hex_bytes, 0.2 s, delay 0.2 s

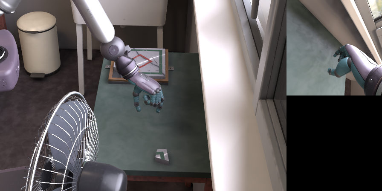R 26 976 1220, -1 98 -20, 99 -2 -11, 31, tips 15 15 124, 15 78 125, 7 44 74, -10 41 66, -21 39 60. Base. Camera 1052, 1 60 80, 100 -1 0

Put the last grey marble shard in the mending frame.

5F48CF8E77FC8017EBAE5800800800800800800800800800800800800800800800800800800
